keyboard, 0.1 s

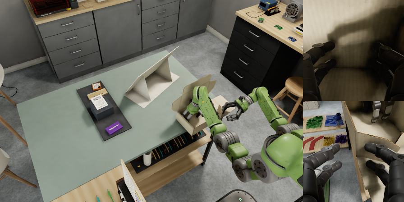R 495 1175 935, -83 44 -34, -37 1 93, 41, tips 18 -31 147, 18 27 145, -18 31 146, -18 -31 146. L 270 1194 930, -6 99 11, -83 1 -56, 65, tips 18 41 147, 18 -40 147, -18 -40 146, -18 41 147. Base. Camera 2075, 1 75 67, 100 -1 0

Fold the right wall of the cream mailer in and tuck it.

R> a11 s1 z5 index 0 1 0 L> z14
